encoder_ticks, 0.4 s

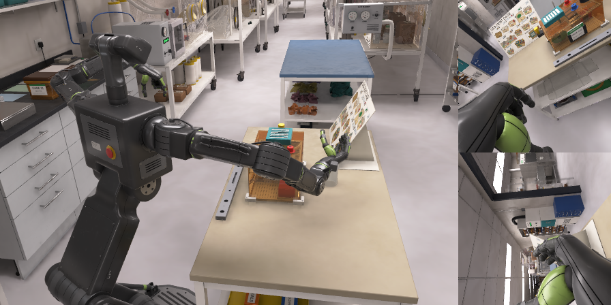R joints 82 77 -121 83 -87 -56 -49, 552 -491 1062, 60 51 62, 78 -53 -32, 78, tips 15 0 124, 21 93 125, 4 93 125, -12 94 122, -28 95 107. L joints 112 79 -87 109 113 -76 -18, 410 312 1112, -1 0 -100, -64 77 0, 47, tips 15 -4 124, 15 -89 125, 6 -43 75, -10 -40 66, -21 -39 59. Torso joints 410. Base. Camera -691 -1115 1665, 67 61 -44, 65 -75 -5
2980,2926,675,2993,1063,1408,1494,78,15,0,124,21,93,125,4,93,125,-12,94,122,-28,95,107,3320,2951,1053,3283,3337,1182,1848,47,15,-4,124,15,-89,125,6,-43,75,-10,-40,66,-21,-39,59,410,0,0,2048

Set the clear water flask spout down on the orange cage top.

2881,2833,652,2717,840,1434,1414,78,15,0,124,21,93,125,4,93,125,-12,94,122,-28,95,107,3320,2951,1053,3284,3337,1182,1849,47,15,-4,124,15,-89,125,6,-44,75,-10,-41,67,-21,-39,60,410,0,0,2048
